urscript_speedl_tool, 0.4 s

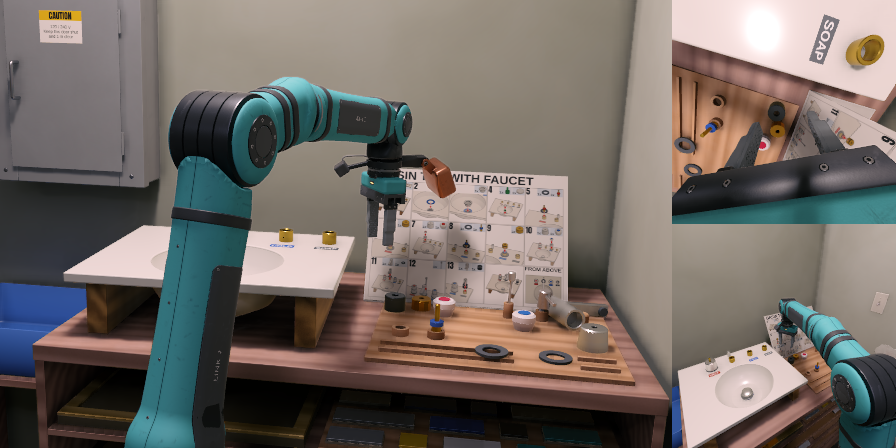R 98 349 1523, -1 100 1, -38 -1 93, 63. Base. Camera 1328, 1 21 98, 100 -3 0

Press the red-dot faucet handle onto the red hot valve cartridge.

speedl(in_tool([-0.182, -0.134, 0.107, 0.00, 0.00, 0.31]), a=5)
rq_move(109)
set_base([0.000, 0.000, 0.000])
